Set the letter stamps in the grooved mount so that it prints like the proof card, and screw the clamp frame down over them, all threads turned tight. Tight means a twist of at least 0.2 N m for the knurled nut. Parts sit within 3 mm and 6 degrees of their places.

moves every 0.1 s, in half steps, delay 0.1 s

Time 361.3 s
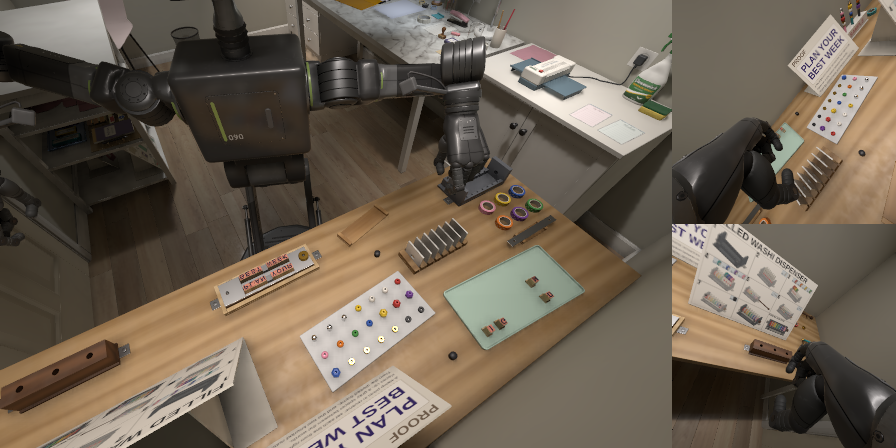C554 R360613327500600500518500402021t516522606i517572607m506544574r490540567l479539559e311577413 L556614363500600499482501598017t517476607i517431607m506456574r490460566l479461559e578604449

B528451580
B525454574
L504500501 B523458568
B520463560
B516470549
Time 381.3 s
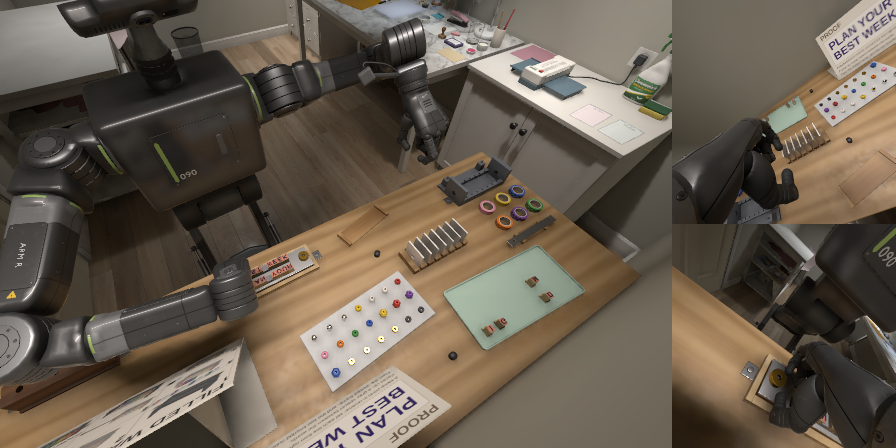C554 R440669326498600503450496587016t518525606i517569608m506544574r490540566l479539559e385616279 L544614382500600500445500584017t517476607i517431607m506456574r490460566l479461559e530604470

R460500471
R484500456t503501500
R517500473
R544500498t503501500
R539500527e545500504
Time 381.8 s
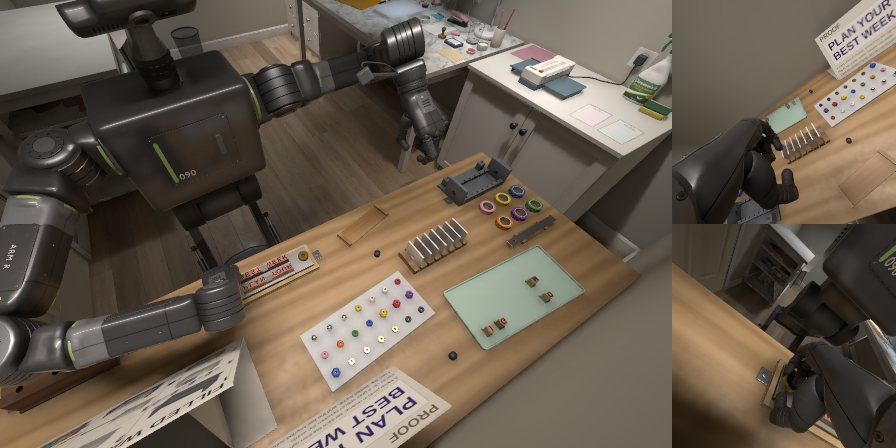C554 R437669321498600504450496587016t517525606i517570608m506544574r490540566l479539559e380616278 L543614381500600500445500584017t517476607i517431607m506456574r490460566l479461559e530604470

R513500540
R476500527
R451500501t499500501
R460500471
R484500458
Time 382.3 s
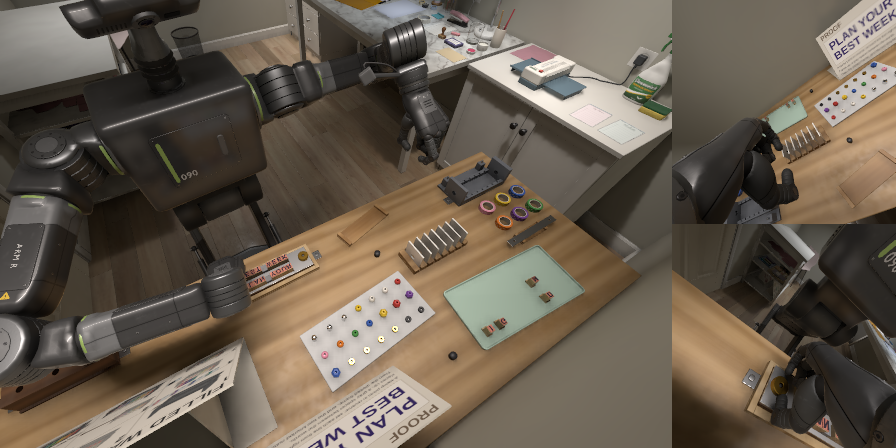C554 R436669325499600503450497587017t514524607i517569608m506544574r490540566l479539559e382616278 L544614382500600500445500584017t517476607i517431607m506456574r490460566l479461559e531605470

R517500473
R542500499t502500500
R537500526
R513500540t501499500e523500504
R479500528t500499500
